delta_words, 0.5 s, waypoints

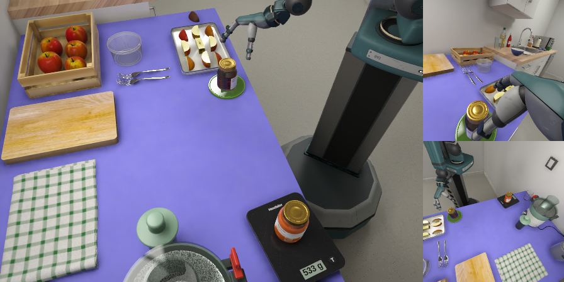R 74 652 897, -42 84 -33, -68 -6 73, 96, tips 15 -12 123, 21 104 125, 4 107 126. Camera 809, -1 79 61, 100 1 0

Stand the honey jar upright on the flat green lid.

R right 9 up 33 away 7 cw 1t500499500i500502500m500500500
